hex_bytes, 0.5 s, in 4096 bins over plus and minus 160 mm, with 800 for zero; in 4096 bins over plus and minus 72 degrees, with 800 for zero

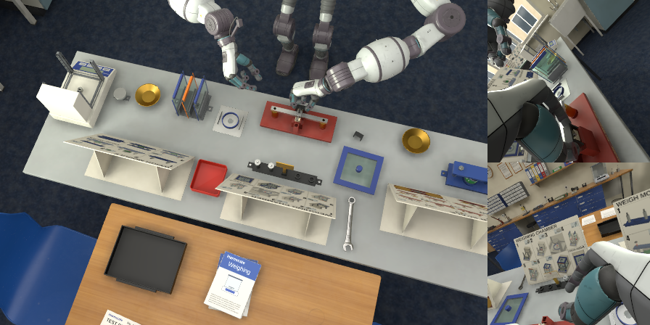R -57 1667 932, 73 60 -31, -45 9 -89, 9, tips 21 37 153, 23 79 155, 9 54 92. L 122 1829 906, -10 97 -24, 97 5 -23, 16, tips 21 -34 153, 23 -84 154, 9 -56 78. Base. Camera 1933, -6 94 34, 100 6 0

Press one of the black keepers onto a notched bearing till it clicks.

800800800800800800EC780080080080080080080080080083580C8E6800800800FEA800800800800800800800800800800800800
